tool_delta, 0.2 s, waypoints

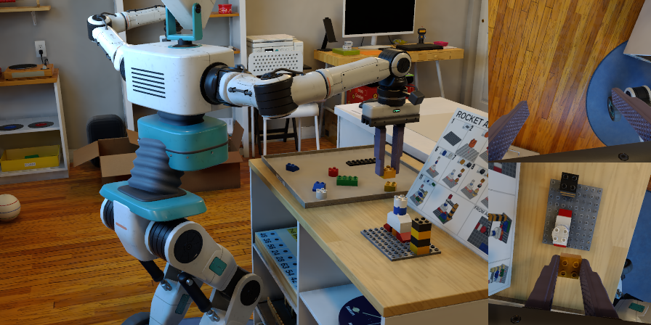R 337 469 1332, -1 100 1, -96 0 -29, 31. L -281 402 2291, 0 100 0, 67 0 -74, 128. Base. Camera 640, -1 32 95, 100 3 0

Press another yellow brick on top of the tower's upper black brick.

R563490515500502502469 L500500500 B500500500
